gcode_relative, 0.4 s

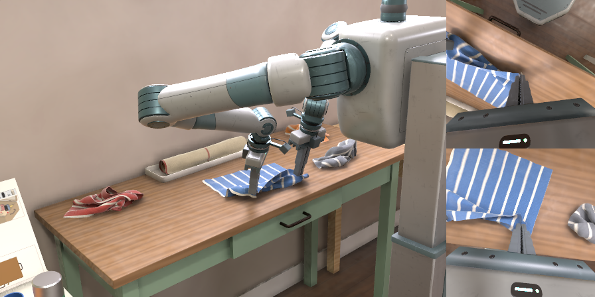R 436 -73 908, 27 0 -96, -1 -100 0, 2. L 438 138 908, 28 -9 -96, -52 83 -22, 2. Base. Camera -718 1181 1622, 73 -59 -34, -64 -77 -4

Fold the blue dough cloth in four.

T1 G91 G1 X-16.9 Y0.0 Z-9.4 A-0.2 B-0.5 C0.0 S2.0
T2 G91 G1 X-15.8 Y0.4 Z-9.6 A0.9 B-0.6 C-1.8 S2.1
